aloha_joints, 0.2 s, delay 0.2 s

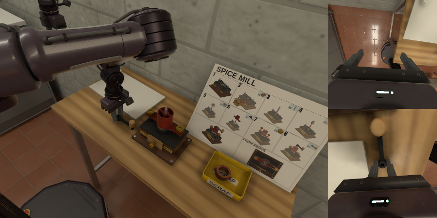R joints 94 29 -126 105 -56 -5 74, 410 -125 16, 0 0 -100, -100 0 0, 23. L joints 124 53 -125 110 -77 16 142, 456 272 213, 0 0 -100, 0 -100 0, 110. Torso joints 813. Base. Camera 41 -599 625, 61 39 -69, 59 -80 7
[2.171, 0.928, -2.189, 1.920, -1.339, 0.283, 2.487, 1.00, 1.638, 0.503, -2.194, 1.838, -0.979, -0.090, 1.285, 0.21, 0.813, 0.000, 0.000, 0.000]

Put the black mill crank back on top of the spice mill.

[2.169, 0.929, -2.190, 1.922, -1.336, 0.280, 2.488, 1.00, 1.788, 0.573, -2.136, 1.960, -1.088, 0.005, 1.334, 0.00, 0.814, 0.000, 0.000, 0.000]
